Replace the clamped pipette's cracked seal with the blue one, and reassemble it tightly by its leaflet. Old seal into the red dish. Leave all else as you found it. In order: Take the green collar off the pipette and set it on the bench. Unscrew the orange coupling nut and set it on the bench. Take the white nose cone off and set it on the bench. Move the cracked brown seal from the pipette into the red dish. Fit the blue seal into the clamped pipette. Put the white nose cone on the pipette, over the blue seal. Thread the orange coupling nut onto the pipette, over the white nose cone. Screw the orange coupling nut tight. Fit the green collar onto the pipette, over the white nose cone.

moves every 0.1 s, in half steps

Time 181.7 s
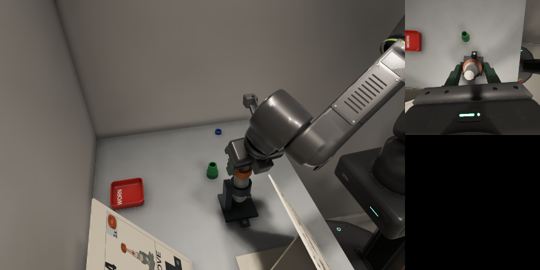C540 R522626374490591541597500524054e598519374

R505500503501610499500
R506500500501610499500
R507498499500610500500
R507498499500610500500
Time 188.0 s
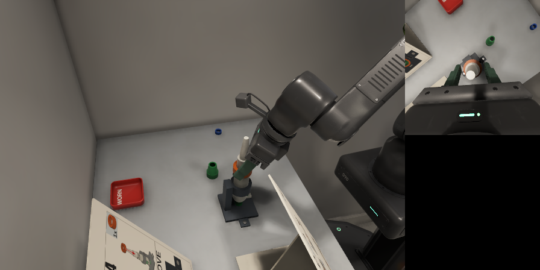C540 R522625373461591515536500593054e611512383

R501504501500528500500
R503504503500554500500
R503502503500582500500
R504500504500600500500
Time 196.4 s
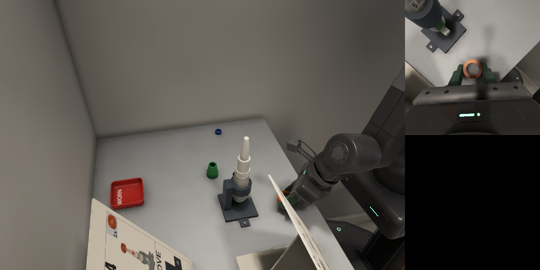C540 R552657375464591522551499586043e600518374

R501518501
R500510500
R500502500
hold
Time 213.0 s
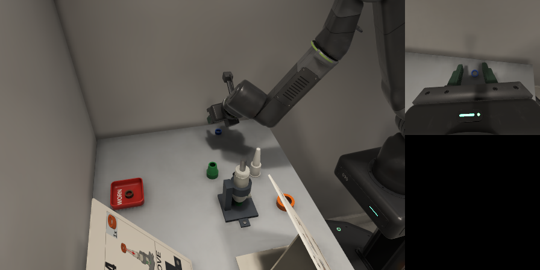C540 R511648449473573562592500540045e576528404

R507512502
hold
hold
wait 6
R504516499
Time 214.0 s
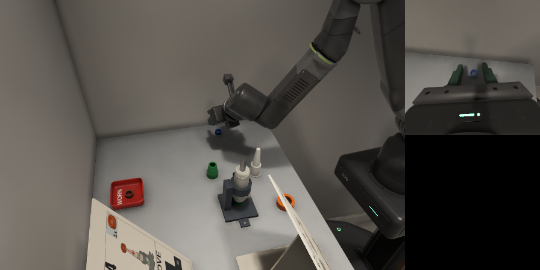C540 R511649449473573563592500539045e575529405

R506534500
R503538500
R501530499
R503522497
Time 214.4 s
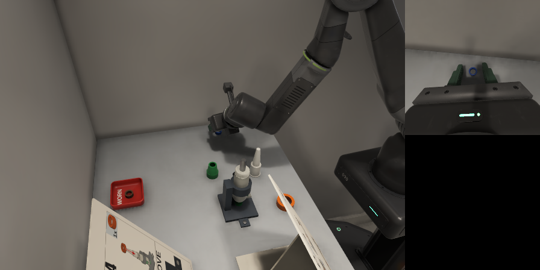C540 R512655449473573563592500539045e570534406

R503516500
R503508500
hold
hold
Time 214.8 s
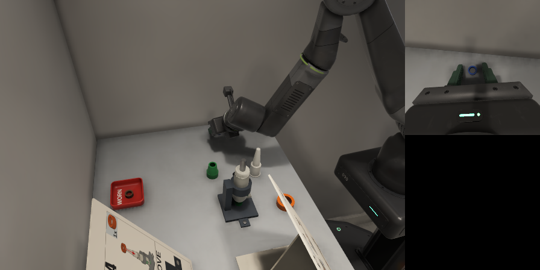C540 R512659449473573563592500539045e568535407

R501498499500502500460
R501498499500502500460
R501498499500500500460
R503498500500498500467
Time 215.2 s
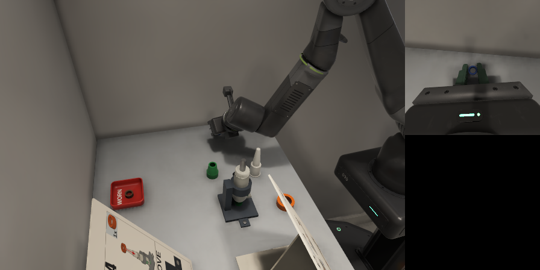C540 R512659449474573563592500539021e568535407

hold
hold
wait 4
R503476495
R504452486500496500500
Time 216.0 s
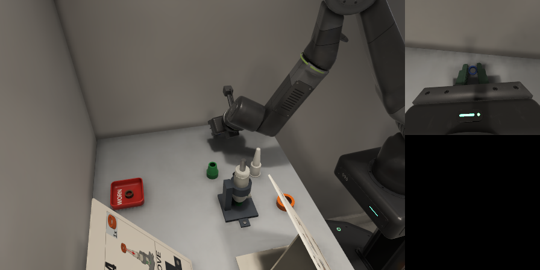C540 R512657449473573563592500539021e569534406

R508430464500488500500
R509420438500480500500
R512418417500472500500
R512422406500468500500
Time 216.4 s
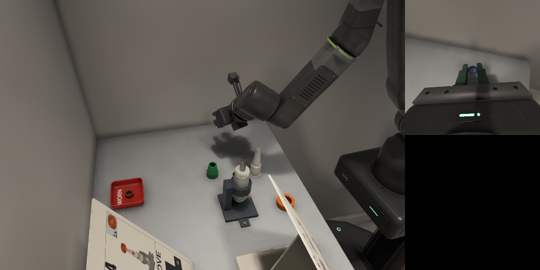C540 R513641436464573558585500552021e584523399

R512426400500466500500
R513432397500466500500
R513436397499466501500
R513438394499464501500
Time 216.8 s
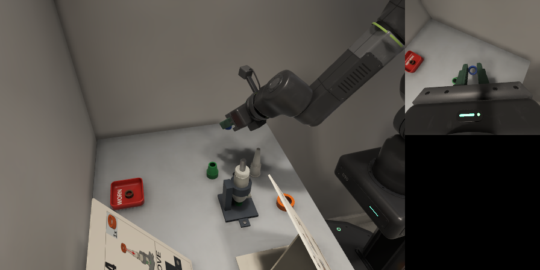C540 R516625414450573547569500572021e603514392

R513442392500462500500
R514448390499462499500
R513456394499464499500
R511464399500464500500
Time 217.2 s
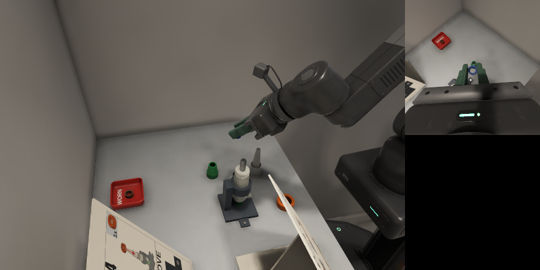C540 R519614390439573531546500589021e619510390

R510480413500470500500
R509494430500476500500
R505510455500484500500
R503518479499492499500
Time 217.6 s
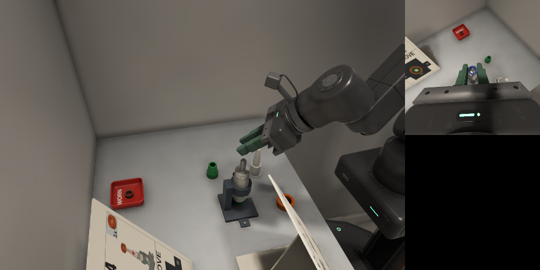C540 R521611375435573521530499596021e622509389

R499514493497496500500
hold
R501500501
hold
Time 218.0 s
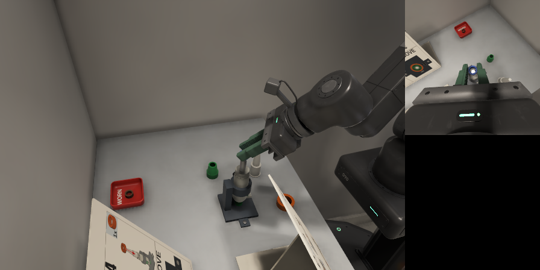C540 R521614373434573518527500596021e621510388

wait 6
R501510501
R503520500
R503522500
R501520501
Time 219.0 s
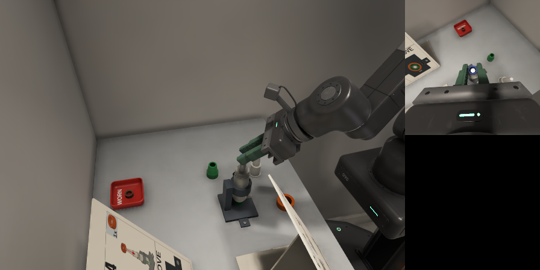C540 R521617373434573518527500596021e618510387

R501522501
R501528501501500499500
R501534501
R501536501
